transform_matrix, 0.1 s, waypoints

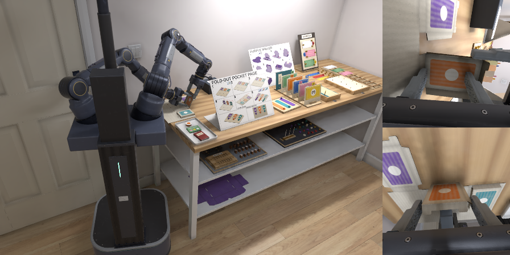R 416 -435 82, -15 42 -89, -94 -34 0, 81. L 409 -412 43, 29 -82 -49, 17 -46 87, 63. Base. Camera -1334 -166 945, 83 -13 -53, -14 -99 2
right matrix: 0.303 -0.941 -0.152 0.416 -0.840 -0.339 0.424 -0.435 -0.450 -0.001 -0.893 0.082; gripper: 0.081
left matrix: 0.940 0.171 0.295 0.409 0.341 -0.465 -0.817 -0.412 -0.003 0.869 -0.495 0.043; gripper: 0.063
base: 0.000 0.000 0.000

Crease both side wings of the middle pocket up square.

right matrix: 0.304 -0.940 -0.153 0.416 -0.839 -0.341 0.425 -0.435 -0.452 -0.001 -0.892 0.082; gripper: 0.071
left matrix: 0.936 0.173 0.305 0.409 0.351 -0.469 -0.811 -0.413 0.002 0.866 -0.500 0.035; gripper: 0.065
base: 0.000 0.000 -0.001
